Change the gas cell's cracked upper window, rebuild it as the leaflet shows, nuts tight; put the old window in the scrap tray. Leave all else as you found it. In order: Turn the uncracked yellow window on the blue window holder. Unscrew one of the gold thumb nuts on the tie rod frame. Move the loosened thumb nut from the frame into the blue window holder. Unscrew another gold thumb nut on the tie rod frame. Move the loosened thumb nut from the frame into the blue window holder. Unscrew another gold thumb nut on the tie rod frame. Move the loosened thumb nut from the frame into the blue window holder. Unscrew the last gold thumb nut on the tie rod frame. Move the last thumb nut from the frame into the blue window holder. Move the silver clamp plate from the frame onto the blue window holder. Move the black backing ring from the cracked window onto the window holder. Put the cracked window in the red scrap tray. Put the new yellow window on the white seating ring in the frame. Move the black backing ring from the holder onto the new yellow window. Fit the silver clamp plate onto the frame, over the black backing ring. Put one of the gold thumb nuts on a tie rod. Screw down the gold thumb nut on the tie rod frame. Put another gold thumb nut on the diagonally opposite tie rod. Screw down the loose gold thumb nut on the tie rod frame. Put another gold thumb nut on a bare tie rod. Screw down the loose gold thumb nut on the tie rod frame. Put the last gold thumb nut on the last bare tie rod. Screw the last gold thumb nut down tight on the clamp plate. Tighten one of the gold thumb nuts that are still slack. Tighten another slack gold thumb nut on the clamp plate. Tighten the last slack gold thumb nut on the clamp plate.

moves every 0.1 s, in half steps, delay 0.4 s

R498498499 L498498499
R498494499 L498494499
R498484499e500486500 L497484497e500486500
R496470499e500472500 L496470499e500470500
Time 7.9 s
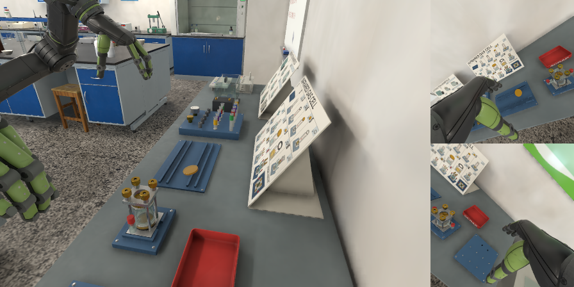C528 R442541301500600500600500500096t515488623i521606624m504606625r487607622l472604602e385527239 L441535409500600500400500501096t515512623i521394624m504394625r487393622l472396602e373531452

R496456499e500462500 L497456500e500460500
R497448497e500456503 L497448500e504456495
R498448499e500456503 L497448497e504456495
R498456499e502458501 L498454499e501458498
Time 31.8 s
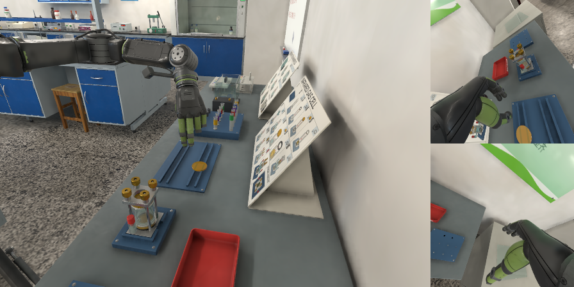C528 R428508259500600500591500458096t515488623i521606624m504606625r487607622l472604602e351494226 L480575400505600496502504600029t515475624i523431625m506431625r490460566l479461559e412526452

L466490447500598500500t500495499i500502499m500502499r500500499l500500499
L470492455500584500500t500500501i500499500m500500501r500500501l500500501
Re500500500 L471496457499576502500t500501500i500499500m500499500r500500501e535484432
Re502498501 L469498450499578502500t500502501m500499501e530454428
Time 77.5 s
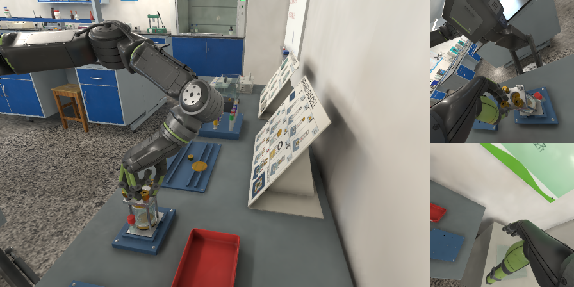C528 R428508259500600500591500458096t515488623i521606624m504606625r487607622l472604602e350494226 L466581350496599487590509542010t515466624i524441625m506440625r490460560l479460554e437518415

L497498500500418497500
L497496500498436499500
L497498500498450499500m500509496r499498499
L498498499500454500500
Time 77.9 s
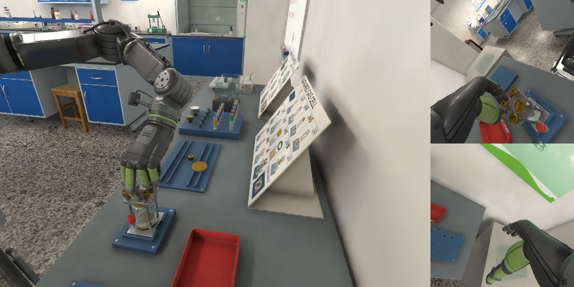C528 R428508259500600500591500458096t515488623i521606624m504606625r487607622l472604602e351494227 L466581350507599489531508595010t515465624i524440625m506439625r490459557l478459552e427516435

L497498500500454500500t502487496i498507498m500507497
L497498500500456500500t502486496i498508498m499508497e498482499
L496498499500454500500e503508500
L497498500500450500500t502485495i498509497m499508496e506526500
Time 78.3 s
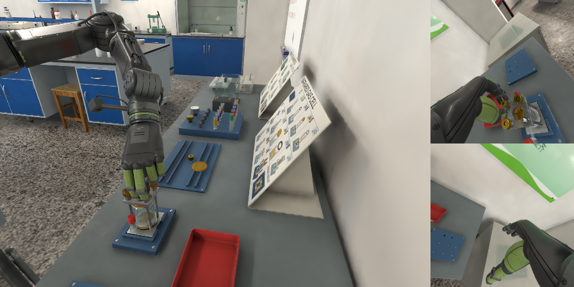C528 R428508259500600500591500458096t515488623i521606624m504606625r487607622l472604602e351494227 L466581350512599493485508598010t515465624i524440625m507439625r490457556l478458551e423510439

L498498499500448500500e508536499
L500498500501448498500t502484494e513532491
L500498500501438498500
L500498497500418500500t501487495i499508497m500507497
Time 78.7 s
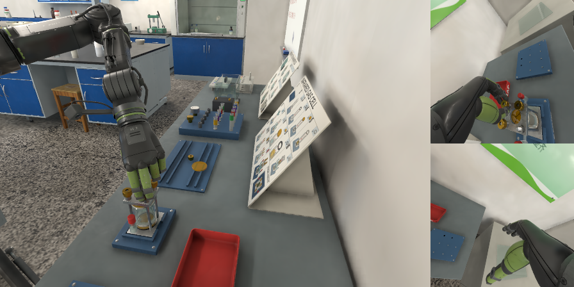C528 R428508259500600500591500458096t515488623i521606624m504606625r487607622l472604602e351493226 L465581350513599498452508587011t515465624i524440625m506440625r490457556l478458551e423510439

L500498497500404500500t501485495
L500498497501394498500t501489497i499506498m500505498
L501498498501384498500t501487496i498506498m500506498e550496374
L501498498501382498500t502485495i498507498m500507498
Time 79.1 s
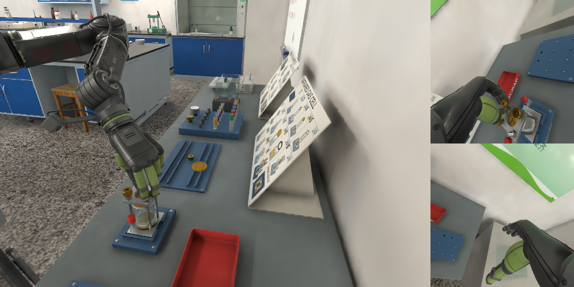C528 R428508259500600500591500458096t515488623i521606624m504606625r487607622l472604602e351494226 L465581350512599505419507558011t516465624i524440625m506440625r490457556l478458551e428515433

L500498500503384500500t502483494m499507497e525492382
L499500502503384503500e511464380
L502498504503380503500i499508497e500454387
L502498504502382501500m500507497e495468405
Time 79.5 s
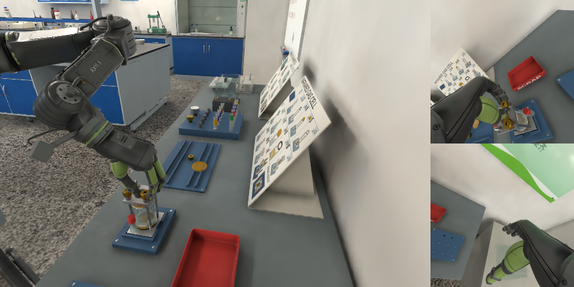C528 R428508259500600500591500458096t515488623i521606624m504606625r487607622l472604602e351493226 L466581350507599511401508491011t515467624i524441625m506440625r490457556l478458551e437514416

L502498504501388498500e495494429
L500498506501410498500e496504449
L499498504500434500500t501488496i499505498m500505498
L497496503500464500500t500496499i500501499m500502499
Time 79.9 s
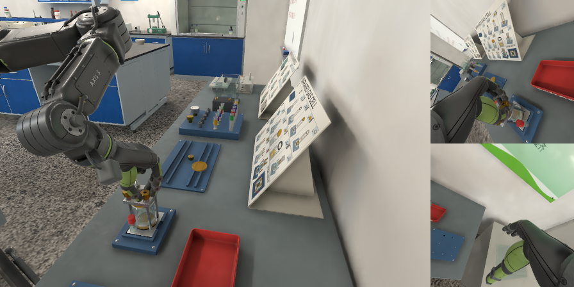C528 R428508258500600500591500458096t515488623i521606624m504606625r487607622l472604602e350493226 L466581349493599513453508412010t515466624i524441625m506440625r490457556l478458551e440507387

L497498503500488500500t500501500i500499500m500499500
L497498503500498500500t500503500i500496500m500497500
Lt500505500i500494500m500495500
L499498502t500505500i500494500m500494500r500501502l500501501
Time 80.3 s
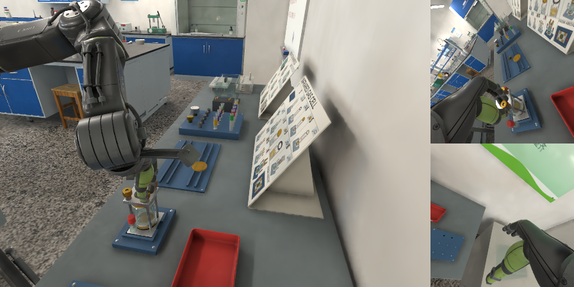C528 R428508259500600500591500458096t515488623i521606624m504606625r487607622l472604602e350493226 L466581349487599507512509401011t515466624i524441625m506440625r490457556l478458551e440509381

Lm500496500r500502506l501502505
L499498502500506500500r500502504l500502504
L497494500500526500500r500502507l501502504
L497492500497550500500l501501505e496474507
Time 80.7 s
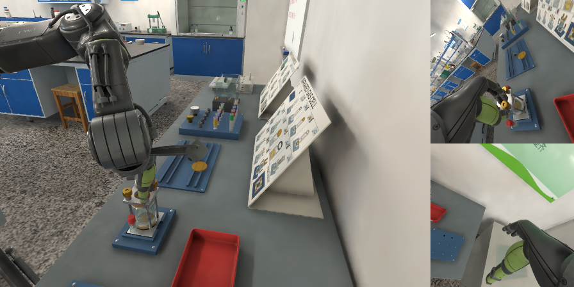C528 R428508259500600500591500458096t515488623i521606624m504606625r487607622l472604602e350493226 L466581349487599507515509402018t515470624i524437625m506437625r490457556l478458551e440509381

L497490500497578500500r500501505l501500504
L494490500500600500500r500500502
L494494500500608500500r500500501e492464546
L496498502498610499500
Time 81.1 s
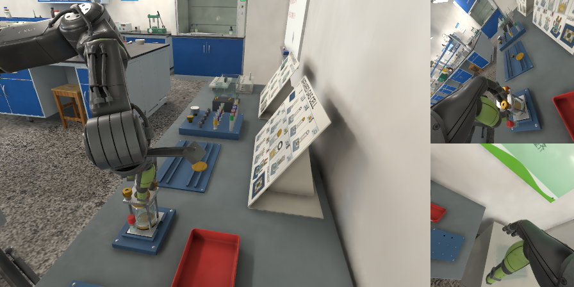C528 R428508259500600500591500458096t515488623i521606624m504606625r487607622l472604602e350493226 L466580349488599509501509400025t515473624i524433625m506433625r490460563l478461556e439506382

L495498503498610499500e495496588
L495498503500610500500e497526611
L495498503499610502500e488544627
L496498505497610500500
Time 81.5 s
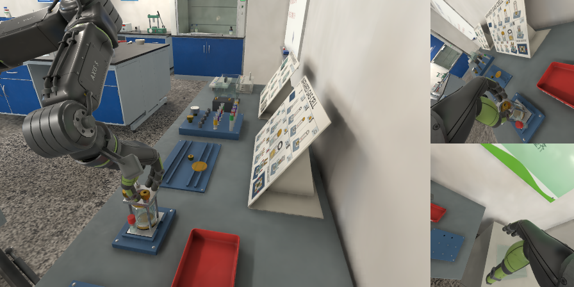C528 R428508259500600500591500458096t515488623i521606624m504606625r487607622l472604602e350493226 L466579349497599514433508426025t515473624i524433625m506433625r490460566l479461559e437498393

L498498506498608499500
L498498506498606499500
L499498504497590500500
L502498504497574500500e467506553
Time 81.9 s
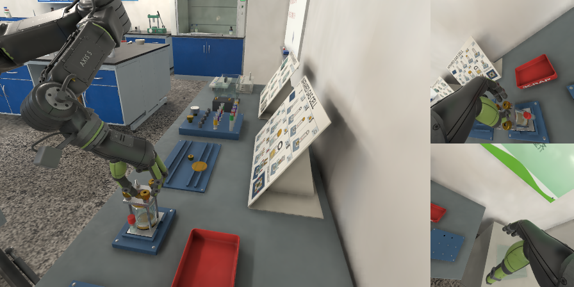C528 R428508259500600500591500458096t515488623i521606624m504606625r487607622l472604602e350493226 L465579349507599512400507501025t515473624i524433625m506433625r490460566l479461559e434505419

L502500504499566502500
L502498501499560502500
L502496501499552502500
L502496501498548499500e498518509
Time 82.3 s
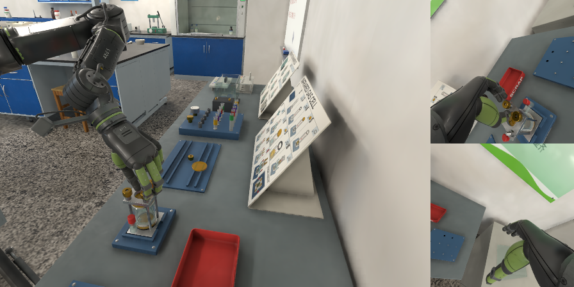C528 R428508259500600500591500458096t515488623i521606624m504606625r487607622l472604602e351493226 L465579350513599503427508567025t515473624i524433625m506433625r490460566l479461559e425508437

L502498501498548499500e502540510
L500500503500550500500e506550505
L499498502500558500500e511550496
L497498500500566500500e519552484
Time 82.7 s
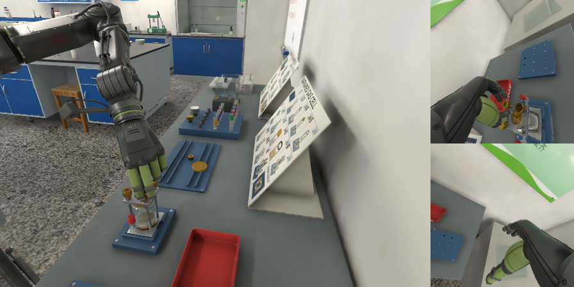C528 R428508259500600500591500458096t515488623i521606624m504606625r487607622l472604602e351493226 L465579350512599497458508590025t515473624i524433625m506433625r490460566l479461559e423507439

L498496499498570499500e526548470
L498498499498584499500
L501498498500602500500
L503496497500610500500
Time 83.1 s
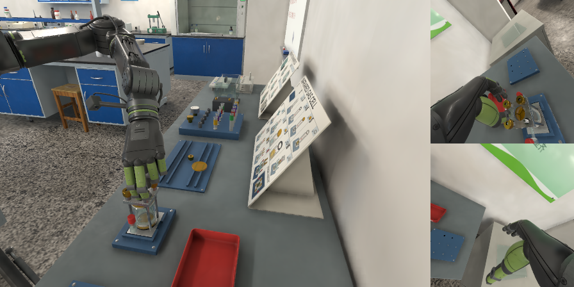C528 R428508259500600500591500458096t515488623i521606624m504606625r487607622l472604602e350493226 L466579350510599492501508600025t515473624i524433625m506433625r490460566l479461559e425520439

L501498496500612500500
Re502500501 L500500497500612500500e542496369
L500500497501610498500
L500498497503600497500e517488385
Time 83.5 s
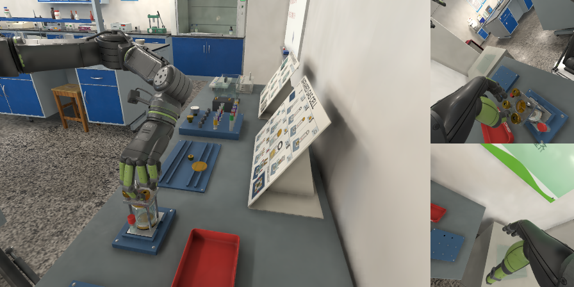C528 R428508259500600500591500458096t515488623i521606624m504606625r487607622l472604602e351493226 L466579350504599487555509583025t515473624i524433625m506433625r490460566l479461559e431525429

L497502497503590497500e508484402
L498500499503578497500t500495500i500504500m500504500e501470416
L500498500503556497500e499468441
L502498501503534497500t500495500m500504500e496480465
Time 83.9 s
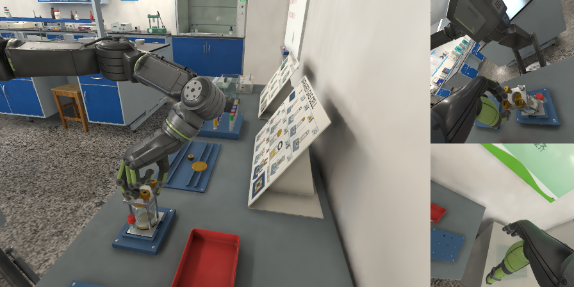C528 R428508259500600500591500458096t515488623i521606624m504606625r487607622l472604602e350493226 L466580349490599487599510505025t515473624i524433625m506433625r490460566l479461559e441525398

Lt500496500i500504500m500504500
Lt500496500m500504500
L499498504500500500500t500496500i499504500m500504500
Lt500498500i499501500m500501500
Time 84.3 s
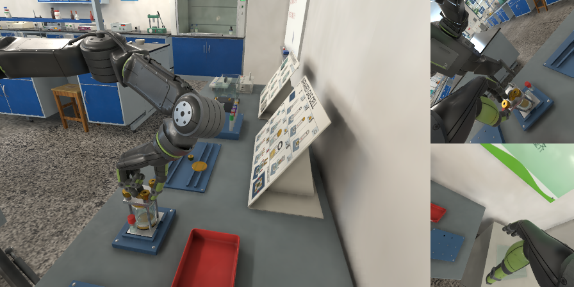C528 R428508259500600500591500458096t515488623i521606624m504606625r487607622l472604602e350493226 L466580349486599492591510460019t515470624i524436625m506436625r490460566l479461559e442521388

Lt501492497i499503499m500503498r500500499l500500499
L499500502501492498500t502485495i499506498m500506497r500500497l500500497
L497498503501470498500t502483493i499508497m500508496l501500497
L496498505500442500500t502484494i499509497r500500497e500498537
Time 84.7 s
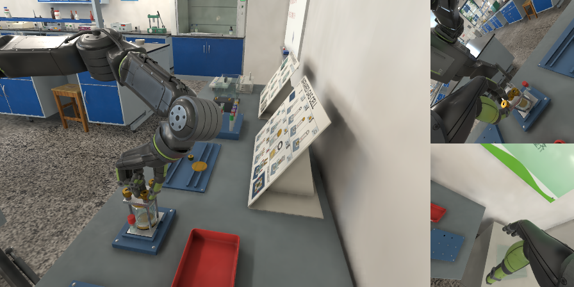C528 R428508259500600500591500458096t515488623i521606624m504606625r487607622l472604602e350493226 L466580349486599494588510454013t515467625i524439626m506439626r490460566l479461559e441520386

L496498505500412500500m499509496r500500497l501499498
L496496505500392500500m499508497l501499498
L495496506498384499500r500500497l500500498e482492622
L495496503498382499500r500499497l500500498e468486629
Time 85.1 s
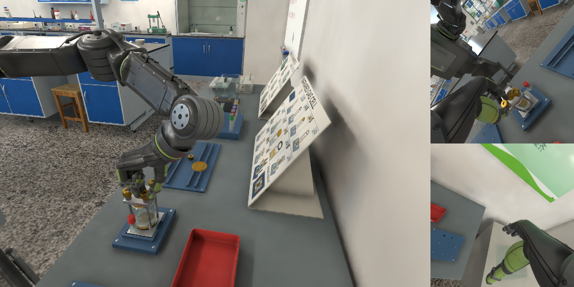C528 R428508258500600500591500458096t515488623i521606624m504606625r487607622l472604602e350493226 L466581349488599492594509468011t514465624i524439625m507440625r490460563l479461557e441520391

L495496503500380500500
L494496500500386500500t504485495r500499498l500499498e450490613
L494496500498398499500e452480586
L494496500498406499500
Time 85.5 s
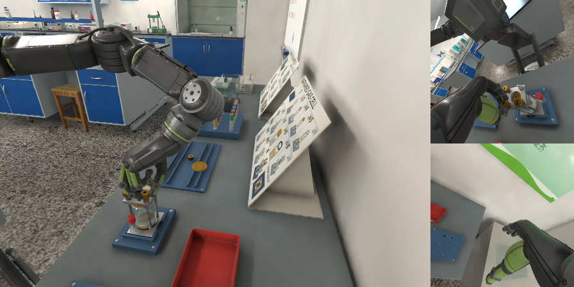C528 R428508259500600500591500458096t515488623i521606624m504606625r487607622l472604602e350493226 L466581350497599487589508546010t514465624i524440625m506440625r490460560l479460554e437518416

L496498499498422499500r500499499l500499499
L496496499498442499500
L496496499498454499500e489468506
L498498499498458499500t504485495r499499499
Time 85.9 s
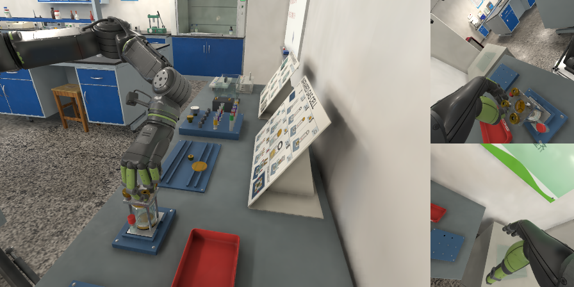C528 R428508259500600500591500458096t515488623i521606624m504606625r487607622l472604602e350494226 L466581350507599490528508596010t514465624i525440625m506440625r490459558l478459552e427514435

L498498499500460500500
L496498499500460500500e498472490
L494498498500458500500e500494497
L496498499500456500500e503520503
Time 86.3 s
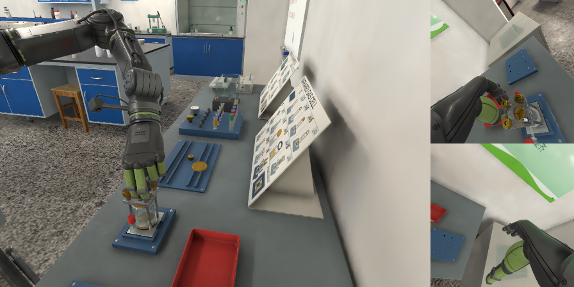C528 R428508259500600500591500458096t515488623i521606624m504606625r487607622l472604602e350493226 L466581350511599494484508598010t514465624i525440625m506441625r490458557l478459551e423508438

L497498497500454500500e506530505
L497496497501452498500e510536501
L498496499501452498500e515532489
L500498497500436500500e526538470
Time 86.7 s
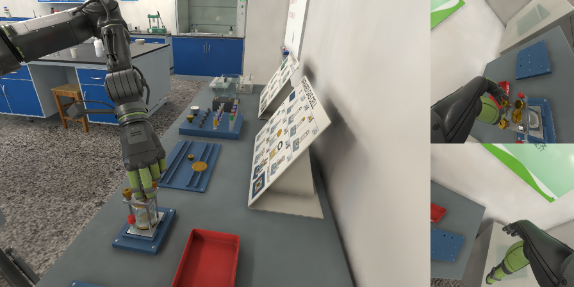C528 R428508259500600500591500458096t515488623i521606624m504606625r487607622l472604602e350493226 L466581350513599497455508589010t515465624i525440625m506441625r490458556l478458551e423506438

L500498494500412500500
L500496494500394500500
L501496496501386498500
L501498496501382498500e547494372
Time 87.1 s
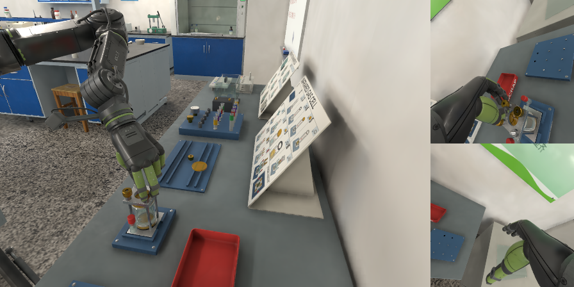C528 R428508259500600500591500458096t515488623i521606624m504606625r487607622l472604602e350493226 L466581350513599503426508567010t515465624i525439625m506441625r490458556l478458551e426514436

L500498497503382500500e535494374
L498498499504382501500e519474377
L500498500503382503500e505458380
L503498503503382500500e497464397
